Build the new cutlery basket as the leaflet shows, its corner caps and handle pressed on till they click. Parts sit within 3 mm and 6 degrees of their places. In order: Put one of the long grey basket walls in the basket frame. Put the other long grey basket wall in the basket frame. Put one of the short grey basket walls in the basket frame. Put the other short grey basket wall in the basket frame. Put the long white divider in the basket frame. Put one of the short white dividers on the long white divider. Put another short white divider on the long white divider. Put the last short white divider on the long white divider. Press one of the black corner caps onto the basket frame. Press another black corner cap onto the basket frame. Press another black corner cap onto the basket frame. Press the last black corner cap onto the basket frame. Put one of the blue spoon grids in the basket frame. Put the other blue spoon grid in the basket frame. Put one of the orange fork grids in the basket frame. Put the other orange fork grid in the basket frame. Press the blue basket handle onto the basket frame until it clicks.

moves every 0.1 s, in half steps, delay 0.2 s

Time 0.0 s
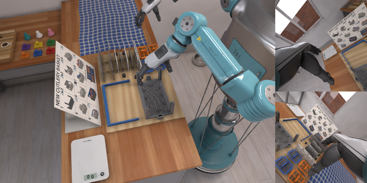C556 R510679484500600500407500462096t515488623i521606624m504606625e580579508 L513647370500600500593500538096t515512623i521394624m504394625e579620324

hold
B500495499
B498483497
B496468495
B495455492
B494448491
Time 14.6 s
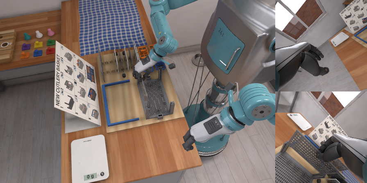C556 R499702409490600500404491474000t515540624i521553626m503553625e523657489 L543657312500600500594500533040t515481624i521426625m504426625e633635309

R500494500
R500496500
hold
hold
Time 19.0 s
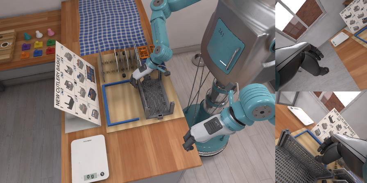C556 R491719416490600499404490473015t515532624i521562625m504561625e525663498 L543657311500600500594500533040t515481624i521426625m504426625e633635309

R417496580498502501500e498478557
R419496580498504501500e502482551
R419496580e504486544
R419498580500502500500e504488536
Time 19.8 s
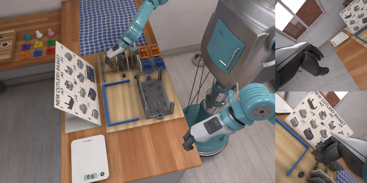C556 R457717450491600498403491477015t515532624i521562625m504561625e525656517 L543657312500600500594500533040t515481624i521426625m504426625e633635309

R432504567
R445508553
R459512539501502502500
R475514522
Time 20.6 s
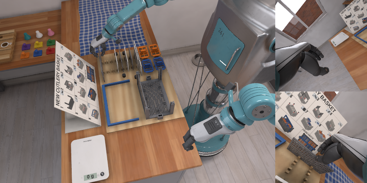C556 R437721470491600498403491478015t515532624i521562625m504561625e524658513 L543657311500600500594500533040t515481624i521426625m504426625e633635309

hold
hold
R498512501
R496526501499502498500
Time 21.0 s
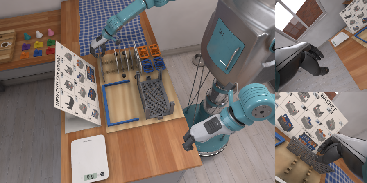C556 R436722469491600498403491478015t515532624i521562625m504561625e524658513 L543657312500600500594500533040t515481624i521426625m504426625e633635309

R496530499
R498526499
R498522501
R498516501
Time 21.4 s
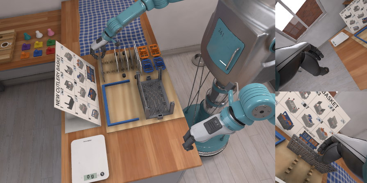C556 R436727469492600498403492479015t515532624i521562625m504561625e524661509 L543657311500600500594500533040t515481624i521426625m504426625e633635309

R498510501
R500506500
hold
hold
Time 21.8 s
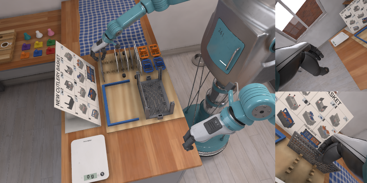C556 R435730470492600498403492479015t515532624i521562625m504561625e525662507 L543657312500600500594500533040t515481624i521426625m504426625e633635309

hold
Rt500506500i500496500m500495500
hold
Ri500496500m500494500
Rt500505500i500496500m500494500
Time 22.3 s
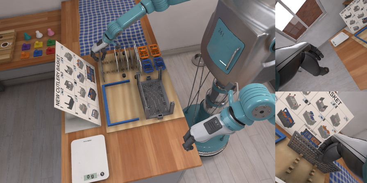C556 R436730469492600498403491479008t515535625i521559625m504558626e525662507 L543657312500600500594500533040t515481624i521426625m504426625e633635309

Rt500505500i500496500m500494500
Rt500501500i500495500m500499499
Rt500499499i500495500
Rt500506498i500499499m500496498
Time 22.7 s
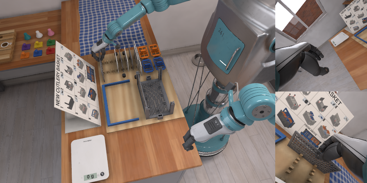C556 R436730469492600498403491479001t515538625i521555625m504554626e525662507 L543657312500600500594500533040t515481624i521426625m504426625e633635309

Rt501515495i500495497m500494498
Rt502523492i499491495m501492497
Rt503523491i499488495m501491496
hold
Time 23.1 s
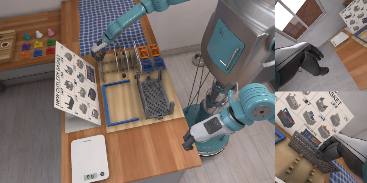C556 R436730469492600498403491479000t515540624i521554625m504554626e525662507 L543657312500600500594500533040t515481624i521426625m504426625e633635309

R499490498
R499470498m500490495
R502442499e495466533
R510416497e494454545
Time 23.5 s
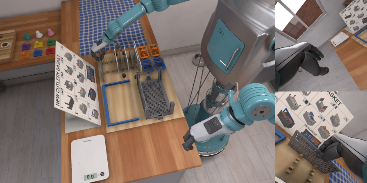C556 R436727469492600498403491479000t515540624i521554625m504554626e524661508 L543657311500600500594500533040t515481624i521426625m504426625e633635309

R525406486e500452550
R545406475e504456551
R564418463e507466546
R579434456e507472538
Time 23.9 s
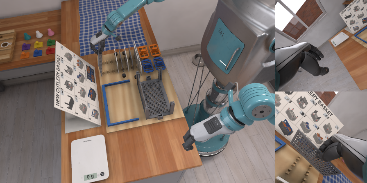C556 R441709466491600498403491479000t516540624i521554625m503553625e524651519 L543656312500600500594500533040t515481624i521426625m504426625e633635309

R588450452
R593462448t501521492
R594470444
R596478443
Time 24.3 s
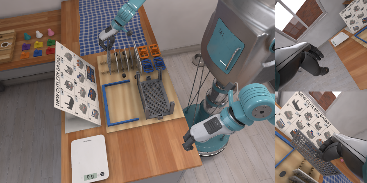C556 R459697457491600498403491479000t516540624i521554625m503553625e525647525 L543657312500600500594500533040t515481624i521426625m504426625e633635309

R598486443
R600490444e492498479
R600494442e489498470
R600496442e487504456
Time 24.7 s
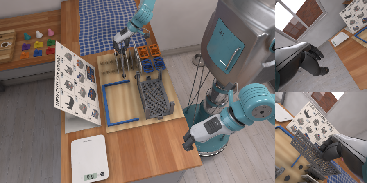C556 R479694445491600498403491479000t515540625i521554625m503553625e525647523 L543657312500600500594500533040t515481624i521426625m504426625e633635309

R600500442e487510448
R600502442e487510441
R600502442e488510431
R599502445500500500500e492512421
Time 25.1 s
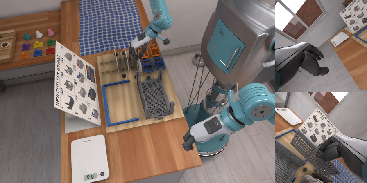C556 R500693433491600498403491479000t515540625i521554625m503553625e522648513 L543657312500600500594500533040t515481624i521426625m504426625e633635309

R595504446e495512418
R588504450e500510419
R575506458e502496427
R559508466e501484439
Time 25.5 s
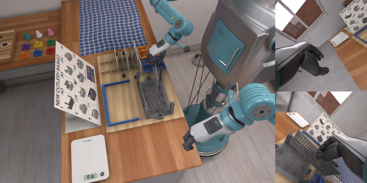C556 R520694422491600498403491479000t515540625i521554625m503553625e521650496 L543657311500600500594500533040t515481624i521426625m504426625e633635309

R541508476e501478454
R523512487e502488472
R510512493e501490487
R506510498e500490494
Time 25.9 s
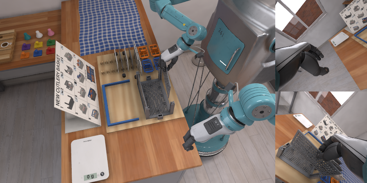C556 R530696416491600498403491479000t515540625i521554625m503553625e522647486 L543657311500600500594500533040t515481624i521426625m504426625e633635309

R502506499e499488496
hold
Rt500521492m501490495
hold
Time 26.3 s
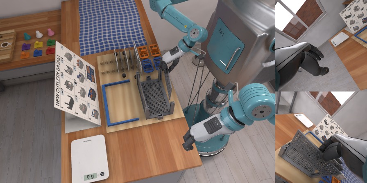C556 R530698416491600498403491479000t515540625i521554625m503553625e521646484 L543657312500600500594500533040t515481624i521426625m504426625e633635309

hold
R502510499499490498500
R502522499499482498500
R500526500499482498500
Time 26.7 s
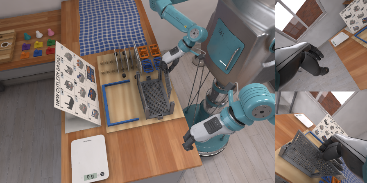C556 R531698416492600498403492477000t515540625i520554625m503552625e521646485 L543657311500600500594500533040t515481624i521426625m504426625e633635309

R500522500499488498500
R502518499499494498500
R502514499
R500510500
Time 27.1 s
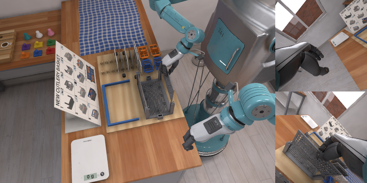C556 R531703416493600497406493468000t515540625i520554625m503552625e521648488 L543657312500600500594500533040t515481624i521426625m504426625e633635309

R500508500
hold
hold
R499500498
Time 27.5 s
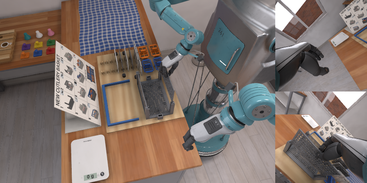C556 R531705416493600497406493468000t515540625i520554625m503552625e521649489 L543657312500600500594500533040t515481624i521426625m504426625e633635309

hold
Rt500521491m502489494
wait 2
R500492500
R500484500
R500484500
R500488500
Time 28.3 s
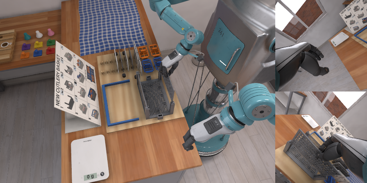C556 R531704416494600496406493468000t515540625i520554625m502552625e521648489 L543657312500600500594500533040t515481624i521426625m504426625e633635309

R500490500
R500492500
hold
hold
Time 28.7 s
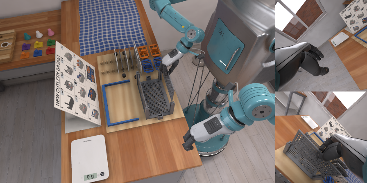C556 R531701416493600497406493468000t515540625i520554625m503552625e521647489 L543657312500600500594500533040t515481624i521426625m504426625e633635309

hold
R500504500500496500500
R500508500498494501500t499520492
R500512500e500502506
R500514500500498500500e500498500
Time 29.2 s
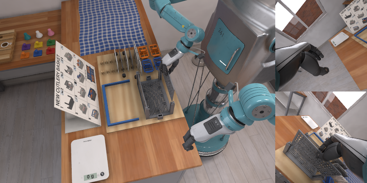C556 R531701416493600496406493466000t515540625i520554625m503552625e521647489 L543657311500600500594500533040t515481624i521426625m504426625e633635309

R500510500
R500506500
R500504500
hold
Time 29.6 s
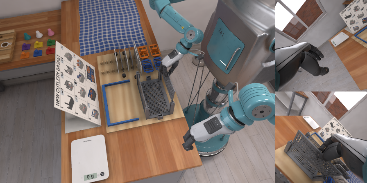C556 R531704416493600496407492465000t515540625i520554625m503552625e521647489 L543657311500600500594500533040t515481624i521426625m504426625e633635309

hold
hold
R500492500
R500484500
R500482500
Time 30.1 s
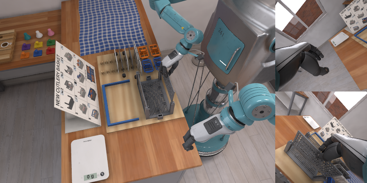C556 R531704416493600496407492465000t515540625i520554625m503552625e521647489 L543657312500600500594500533040t515481624i521426625m504426625e633635309

R500486500
R500490500
R500492500
hold
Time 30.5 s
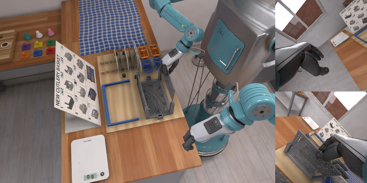C556 R531701416493600496407492465000t515540625i520554625m503552625e521646490 L543657312500600500594500533040t515481624i521426625m504426625e633635309

Rt498520491m502489493
hold
hold
R498508501
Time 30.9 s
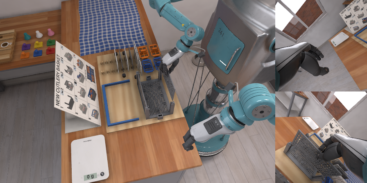C556 R531700416493600496407492465000t514540625i520554625m502551625e521646490 L543657312500600500594500533040t515481624i521426625m504426625e633635309

R499516502498498499500
R499518502
R501516502
R500512500
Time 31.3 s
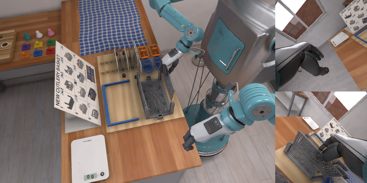C556 R531702416494600495407493464000t514539625i520554625m501551624e521647491 L543657311500600500594500533040t515481624i521426625m504426625e633635309

R501508498
hold
R500502500
hold
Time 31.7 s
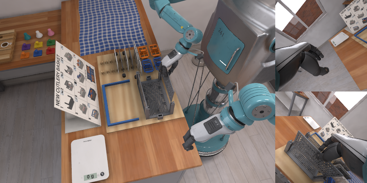C556 R531704416494600495407493464000t514539625i520554625m502551624e521648491 L543657311500600500594500533040t515481624i521426625m504426625e633635309

hold
hold
R500492500
R500484500
R500482500
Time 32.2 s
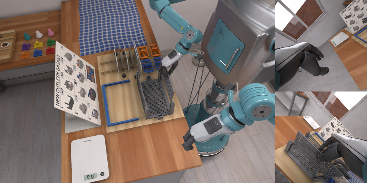C556 R531704416494600495407493464000t514539625i520554625m502551624e521648491 L543657311500600500594500533040t515481624i521426625m504426625e633635309

R500486500
R500490500
R500492500
hold
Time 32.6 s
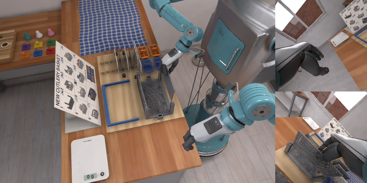C556 R531701416494600495407493464000t514539625i520554625m502551624e521647491 L543657312500600500594500533040t515481624i521426625m504426625e633635309

hold
hold
R499502498499500496500
R497504497498500492500
R498504499496500493500
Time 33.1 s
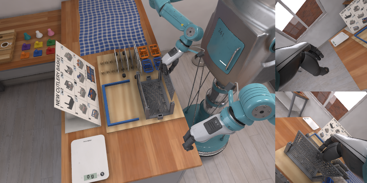C556 R531701416495600494407493464000t514539625i520554625m502551624e521647491 L543657312500600500594500533040t515481624i521426625m504426625e633635309

R498502499
R500500500499498498500
hold
R500500500
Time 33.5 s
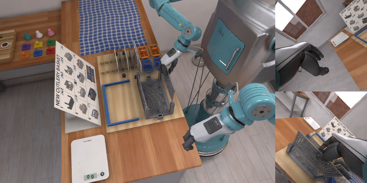C556 R530701416499600493407496464000t514539625i520554625m502551624e521647493 L543657312500600500594500533040t515481624i521426625m504426625e633635309

hold
Rt498521491i500487494m503490495
hold
hold
R500506500499502498500
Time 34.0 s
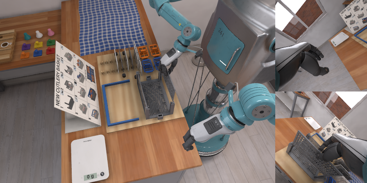C556 R530701416499600493407496463000t514539625i522553625m501551625e521647493 L543657312500600500594500533040t515481624i521426625m504426625e633635309

R500512500
R500514500e500502500
R500514500
R500510500
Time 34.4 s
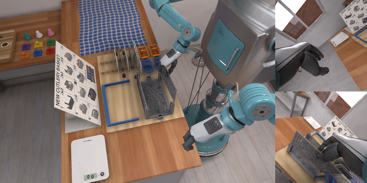C556 R530703416500600493407497464000t514538625i522552624m502551625e521648493 L543657312500600500594500533040t515481624i521426625m504426625e633635309

hold
R500502500
R500502500
hold
hold
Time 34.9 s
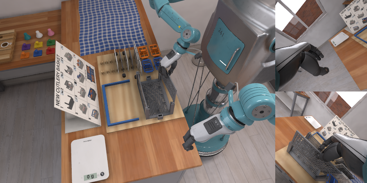C556 R530705416500600493407497464000t514538625i522552624m502551625e521649493 L543657312500600500594500533040t515481624i521426625m504426625e633635309

hold
R500492500
R501484502
R501482502
R500484500
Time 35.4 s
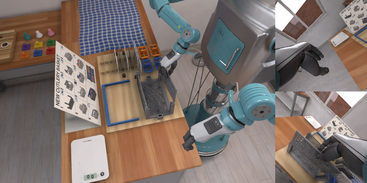C556 R530704416500600493407497464000t514538625i522552624m502551625e521648493 L543657312500600500594500533040t515481624i521426625m504426625e633635309

R499488498
hold
R500498500
hold
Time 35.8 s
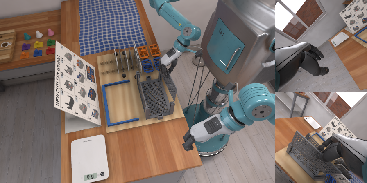C556 R531701416500600493407497464000t514538625i522552624m502551625e521647493 L543657312500600500594500533040t515481624i521426625m504426625e633635309

hold
R500500500506506498500
R499502498510514497500t499522491
R499506496508514498500
R499508498504508499500
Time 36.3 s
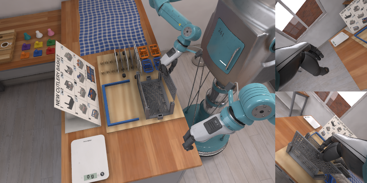C556 R530701416500600496405499469000t514538625i522552624m502551625e521647491 L543657312500600500594500533040t515481624i521426625m504426625e633635309

R500510500502504499500
R500512500
R500510500
R500508500
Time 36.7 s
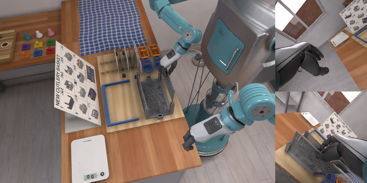C556 R530703416501600498404500473000t514538625i522552624m502551625e521648488 L543657312500600500594500533040t515481624i521426625m504426625e633635309

hold
hold
hold
R500514500
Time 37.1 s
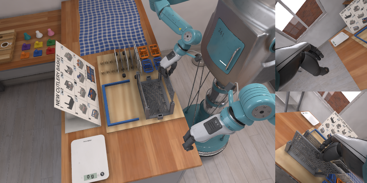C556 R530704416501600498404500472000t514538625i522552624m502551625e521649489 L543657312500600500594500533040t515481624i521426625m504426625e633635309

R500534500e502512499
R500556500e505522496
R500568500t500523491m503490495
R502570501
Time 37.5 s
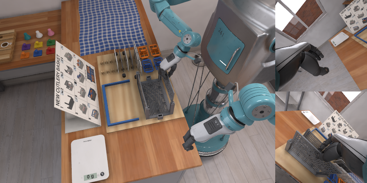C556 R530711415501600498404500472000t514538625i522552624m502551625e522651488 L543657312500600500594500533040t515481624i521426625m504426625e633635309

R500562500
R500548500
R500536500
R500526500
